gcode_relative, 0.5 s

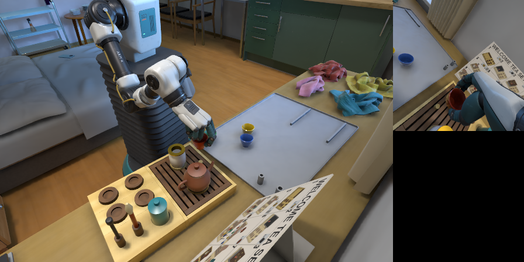R 584 -263 170, 1 0 -100, 99 17 1, 42, tips 15 17 124, 24 74 125, 6 74 125, -10 42 56, -22 42 51. Base. Camera 925 -660 631, -51 58 -63, 77 64 -4

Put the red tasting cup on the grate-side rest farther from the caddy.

G91 G1 X-65.1 Y-92.6 Z-5.5 A0.2 B0.0 C-20.9 S26.9
